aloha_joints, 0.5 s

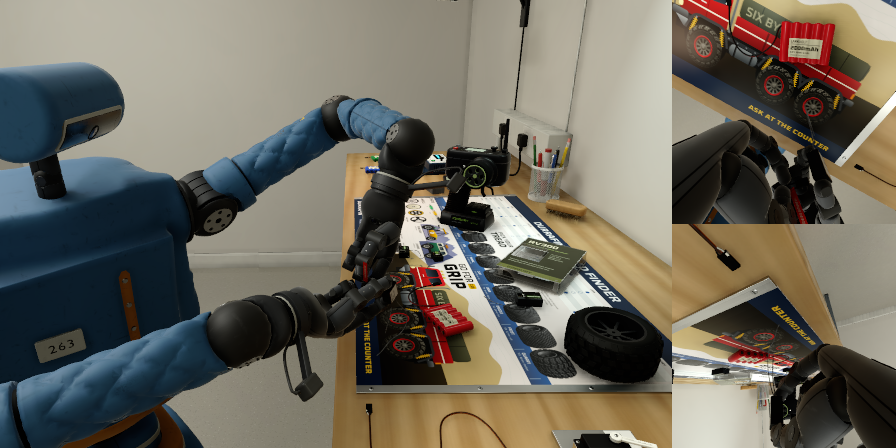R joints 97 -1 -84 77 -53 23 -6, 536 289 1008, 32 90 29, -54 42 -73, 10, tips 12 29 123, 25 66 125, 6 45 63, -14 42 57. L joints -15 119 36 103 144 -77 140, 501 279 1013, 23 -88 -42, 39 -31 87, 0, tips 17 -36 107, 24 -52 109, 6 -44 68, -13 -42 60. Torso joints 209. Camera 907 -133 1333, -69 63 -37, 68 73 -3
[-0.269, 2.069, 0.627, 1.803, 2.518, -1.346, 2.448, 0.00, 0.017, -0.036, 0.107, 0.024, -0.052, 0.109, 0.006, -0.044, 0.068, -0.013, -0.042, 0.060, 1.695, -0.020, -1.472, 1.351, -0.922, 0.395, -0.102, 0.10, 0.012, 0.029, 0.123, 0.025, 0.066, 0.125, 0.006, 0.045, 0.063, -0.014, 0.042, 0.057, 0.209]

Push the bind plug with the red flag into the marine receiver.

[-0.289, 2.088, 0.631, 1.773, 2.536, -1.349, 2.446, 0.00, 0.018, -0.039, 0.106, 0.024, -0.049, 0.107, 0.006, -0.044, 0.068, -0.013, -0.041, 0.060, 1.695, -0.020, -1.472, 1.352, -0.922, 0.395, -0.102, 0.00, 0.019, 0.053, 0.115, 0.023, 0.040, 0.115, 0.006, 0.045, 0.063, -0.013, 0.042, 0.057, 0.209]
